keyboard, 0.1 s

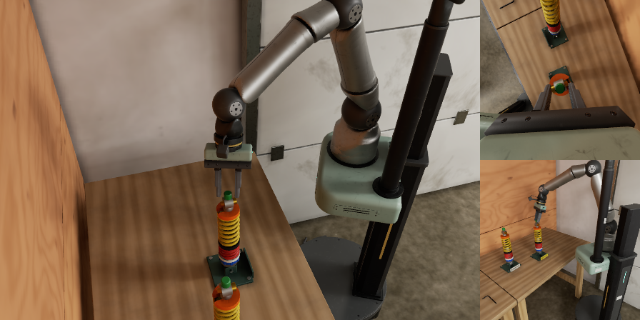R -28 844 820, -2 95 -31, -100 -1 5, 34. Base. Camera 1168, 0 67 74, 100 0 0

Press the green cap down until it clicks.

> r4 s2
